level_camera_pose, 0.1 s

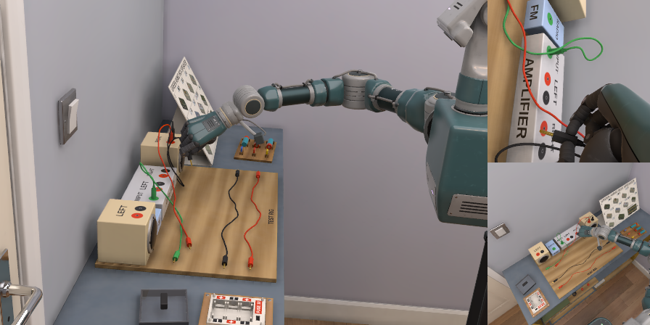R -115 652 1609, -54 78 33, -60 -9 -79, 1, tips 18 34 106, 19 56 108, 7 45 62, -10 43 56, -22 42 50. Base. Camera 776, 2 38 92, 100 -6 0
R471663652446578533440491421001t500500500i500500500m500500500r500500500l500500500 B500500500

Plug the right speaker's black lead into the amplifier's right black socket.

R463665657437568537446496416000t500505498i501494497r500499501
